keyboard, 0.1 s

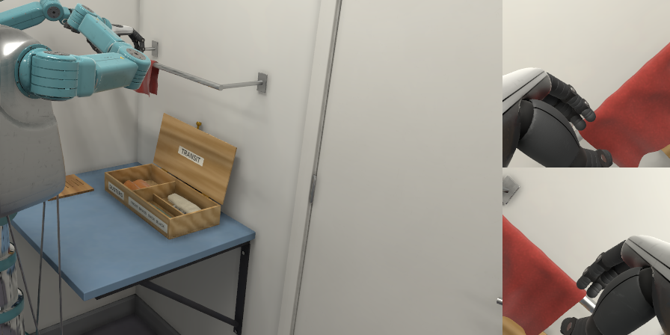R -367 324 1782, 33 88 34, 61 -48 63, 37, tips 15 21 124, 21 73 126, 4 73 125. L -491 330 1924, 34 90 28, -70 44 -57, 37, tips 15 -21 124, 21 -73 125, 4 -73 125. Base. Camera 1675, 3 36 93, 100 -9 0

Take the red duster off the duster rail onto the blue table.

R> d5 r2 w6 L> d3 r3 w6
